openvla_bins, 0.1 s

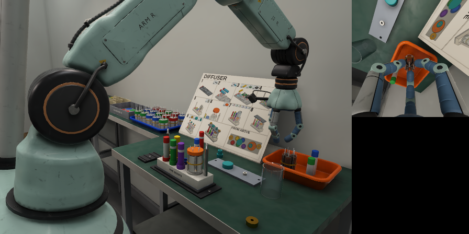R 317 61 759, 1 97 26, 76 -17 63, 23, tips 0 -20 147, 17 9 146, -17 10 146. Base. Camera 360, 0 -97 -25

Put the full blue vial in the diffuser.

107 126 134 128 128 128 43 128 128 128 128 128 128 128 128 128 128 128 128
